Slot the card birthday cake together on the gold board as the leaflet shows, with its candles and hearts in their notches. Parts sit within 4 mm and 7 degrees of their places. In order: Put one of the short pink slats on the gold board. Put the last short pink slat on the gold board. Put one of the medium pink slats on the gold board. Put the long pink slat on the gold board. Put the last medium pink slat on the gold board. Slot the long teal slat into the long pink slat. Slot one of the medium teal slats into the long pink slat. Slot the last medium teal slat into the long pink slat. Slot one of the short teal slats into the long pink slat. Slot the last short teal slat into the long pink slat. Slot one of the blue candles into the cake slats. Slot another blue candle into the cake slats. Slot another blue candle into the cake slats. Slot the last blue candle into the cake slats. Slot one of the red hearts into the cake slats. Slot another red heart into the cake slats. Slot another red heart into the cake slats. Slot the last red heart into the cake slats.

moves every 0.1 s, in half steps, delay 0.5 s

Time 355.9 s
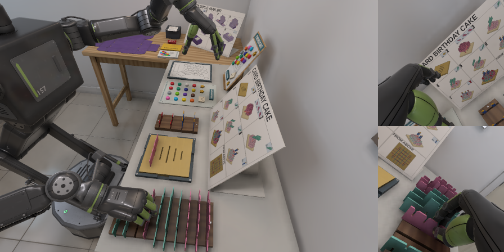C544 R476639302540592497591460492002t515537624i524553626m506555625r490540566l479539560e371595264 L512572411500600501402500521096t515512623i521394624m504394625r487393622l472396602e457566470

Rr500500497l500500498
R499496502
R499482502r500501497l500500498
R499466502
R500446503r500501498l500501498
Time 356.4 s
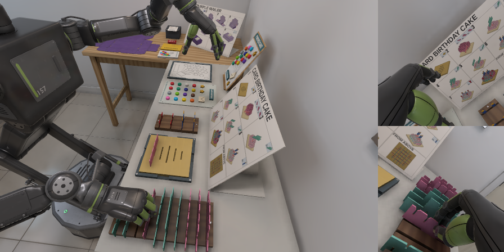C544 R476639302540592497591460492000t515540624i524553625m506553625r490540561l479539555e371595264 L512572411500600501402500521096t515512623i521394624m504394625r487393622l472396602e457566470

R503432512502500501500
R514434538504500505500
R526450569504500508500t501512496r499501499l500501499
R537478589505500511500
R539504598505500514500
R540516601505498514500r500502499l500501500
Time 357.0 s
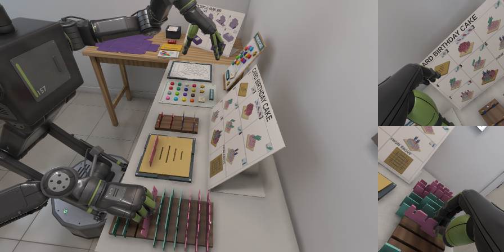C544 R476635302540592497591460492000t515540624i524553625m506553624r490541558l479539553e371593263 L512572411500600501402500521096t515512623i521394624m504394625r487393622l472396602e457566470

R538518600505498514500
R538518600505500514500
R537520599505500514500
R536518593506500512500
R532516585505500511500
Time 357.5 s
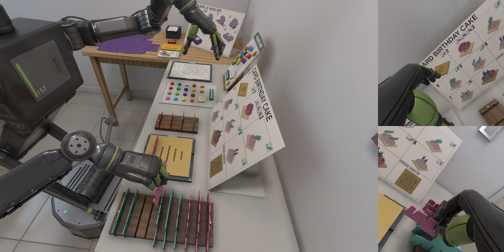C544 R483623318533594500594467491000t515540624i524553625m506553624r490542556l478541551e390595270 L512572411500600501402500521096t515512623i521394624m504394625r487393622l472396602e457566470

R520520557502498507500
R509524529
R501516508502500501500
hold
hold
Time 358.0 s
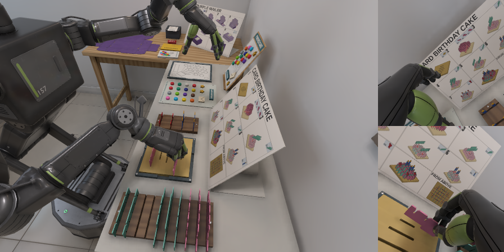C544 R493629345520598504598480491000t515540624i524553625m506553624r490543556l478542551e413600288 L512572411500600501402500521096t515512623i521394624m504394625r487393622l472396602e457566470

hold
hold
hold
R498498496
hold
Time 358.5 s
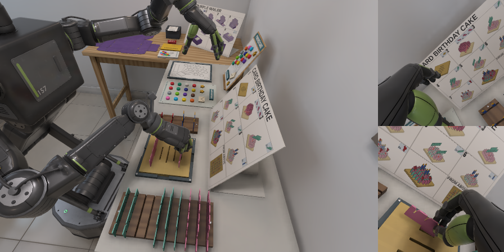C544 R498634356515599506599486491000t515540624i524553625m506553624r490543556l478542551e418601295 L512572411500600500402500521096t515512623i521394624m504394625r487393622l472396602e457566470

R497498498
hold
hold
hold
R497500500498498496500
R498502503495496494500
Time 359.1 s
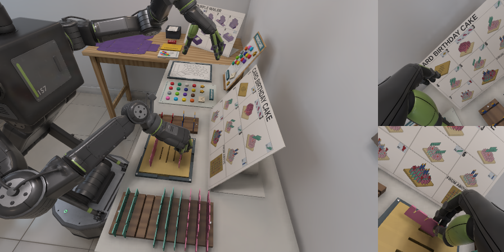C544 R498634355515599506599486491000t515540624i524553625m506553624r490543556l478542551e418601295 L512572411500600500402500521096t515512623i521394624m504394625r487393622l472396602e457566470

R497504500
R497504500
R497504500
R497504500t500512495
R498502499
R500502497
R498502499497500500500
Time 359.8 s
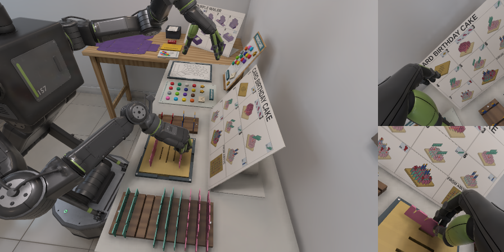C544 R498635356518598504598483493000t515540624i524553625m506553624r490543556l478542551e418602294 L512572411500600500402500521096t515512623i521394624m504394625r487393622l472396602e457566470

R498502503493500500500
R498504506490500500500
R499506504490500500500
R498506503493500500500
R498504503
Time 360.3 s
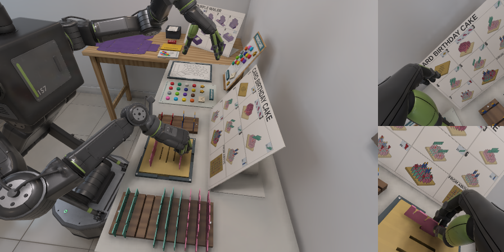C544 R498636355518598505598483493000t515540624i524553625m506553624r490543556l478542551e417602294 L512572411500600500402500521096t515512623i521394624m504394625r487393622l472396602e457566470

R497502500499500502500
hold
hold
hold
hold
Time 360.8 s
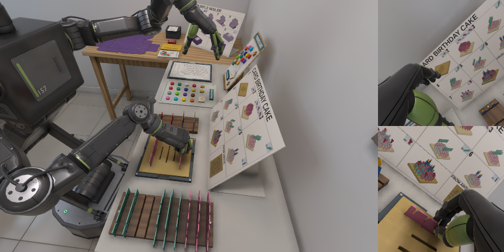C544 R498638356517598497598483495000t515540623i524553625m506553624r490543556l478542551e419602297 L512572411500600500402500521096t515512623i521394624m504394625r487393622l472396602e457566470

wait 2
Rt500509497i499496498m500496498
Rt500503499i500499499m500499499
Rt500499500i500501500m500501500
Rt500497500i500503500m500503500
Rt500497500i500503500m500503500
hold
Ri500502500m500503500r500498502l500499502
Ri500502501m500503501r500499504l500499503
Rt501499501i500502501r500498507l501498505
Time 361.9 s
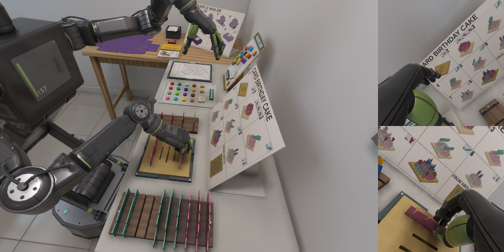C544 R498639356517599497598483495000t515539624i524554625m506554624r490543556l478542551e419602297 L512572411500600500402500521096t515512623i521394624m504394625r487393622l472396602e457566470

Rl501499503
Rt500499500r500500504l501498504
Rt500499500r500500502
Rr500500502l501499503
hold
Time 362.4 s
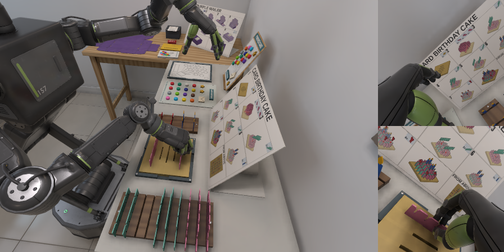C544 R498639356516599497598483495006t514536624i524557625m506558624r490542558l478541553e419602297 L512572411500600500402500521096t515512623i521394624m504394625r487393622l472396602e457566470

R498494499r500500502
R498480499r500499501
R500466497l500500501
R504460481
R514460458
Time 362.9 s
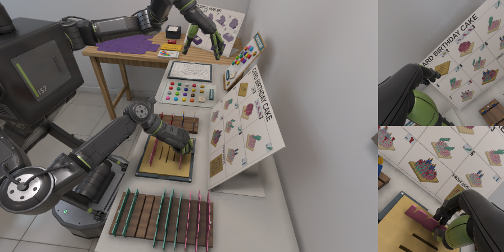C544 R498639356517599497598483495009t515535624i524559625m506559625r490541564l479539559e419602297 L512572411500600500402500521096t515512623i521394624m504394625r487393622l472396602e457566470

R522470432502500501500
R529482412502502504500
R534488403
R533488405500500503500
R533488405502500504500
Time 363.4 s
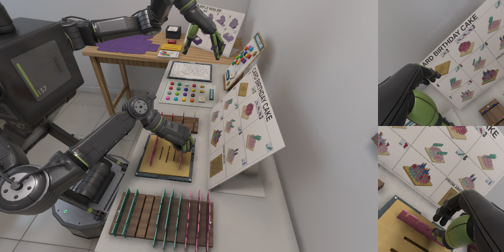C544 R499632353517599496598483495009t515534624i524559625m506559625r490540566l479539560e420599296 L512572411500600500402500521096t515512623i521394624m504394625r487393622l472396602e457566470

R533486405 L497498500
R533488405500502503500
R530490408500502503500
R529488412502502501500
R525492422500502503500
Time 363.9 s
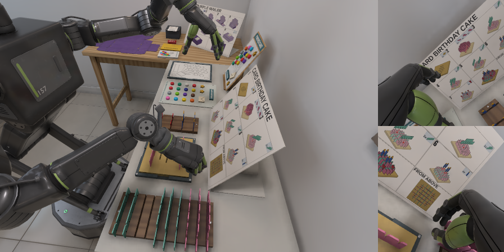C544 R506628332514599497599486494009t515534624i524559625m506559625r490540566l479539560e415593287 L512572411500600500402500521096t515512623i521394624m504394625r487393622l472396602e457566470

R518504449
R509514474500500500500
R502512491
hold
hold
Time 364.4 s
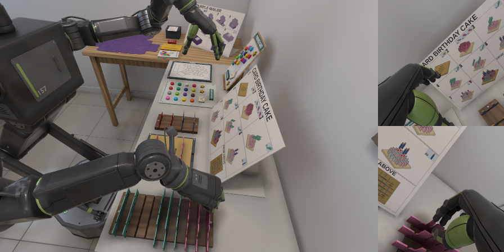C544 R516625304510599499599490492009t515534624i524559625m506559625r490540566l479539560e414589285 L512572411500600501402500521096t515512623i521394624m504394625r487393622l472396602e457566471

hold
hold
hold
R498498503
hold
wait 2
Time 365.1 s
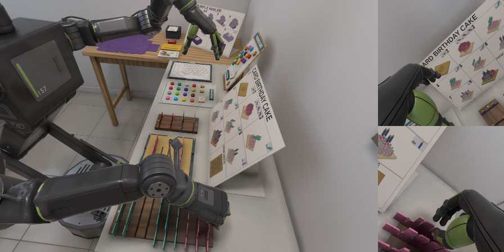C544 R519627298510600499599490492009t515534624i524559625m506559625r490540566l479539560e415589286 L512572411500600501402500521096t515512623i521394624m504394625r487393622l472396602e457566471

R498506499
R500512497500500497500
R500516497
R498514499
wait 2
R497496500t500505500i500495500m500495500
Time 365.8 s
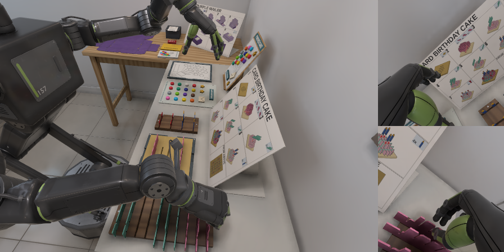C544 R519628299510600499599490492009t515534624i524559625m506559625r490540566l479539560e415589286 L512572411500600501402500521096t515512623i521394624m504394625r487393622l472396602e457566471

hold
Rt500505500i500494500m500495500
Rt500505500i500495500m500495500
Rt500502499i499498499m500499499
Rt501508497i498497498m500497498r500500499l500501499
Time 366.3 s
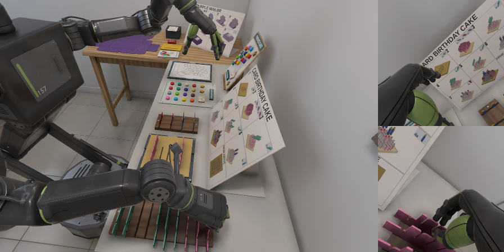C544 R519631298511599499599489492009t515534624i524559625m506559625r490540566l479539560e414591286 L512572411500600501402500521096t515512623i521394624m504394625r487393622l472396602e457566471

Rt501513495i498495497m500496497r500500497l501500497
Rt502514494i499494497m499494497
Rt502513495i499493497r500500497l501500497
Rr500500497l501500497
Ri498493498
